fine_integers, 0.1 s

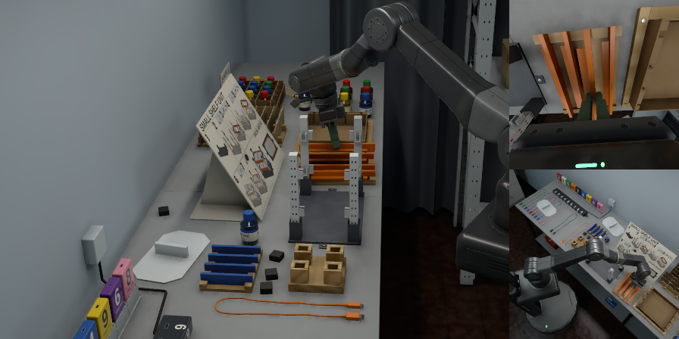R 694 -244 85, -18 -10 -98, 51 -86 0, 7. Base. Camera -358 1453 936, 57 -71 -42, -80 -60 -5
69408,-24441,8510,29626,8113,-3112,709,0,0,0

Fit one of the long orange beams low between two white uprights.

67569,-24299,13037,30017,6914,-3156,0,-1,0,-1
